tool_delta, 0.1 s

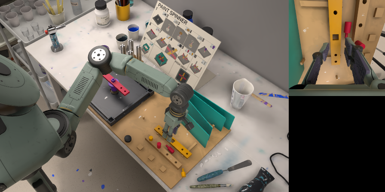R 108 1122 650, -10 99 -10, -72 -14 -68, 38. Camera 1195, -1 80 61, 100 1 0

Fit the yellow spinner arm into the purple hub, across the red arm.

R500498514
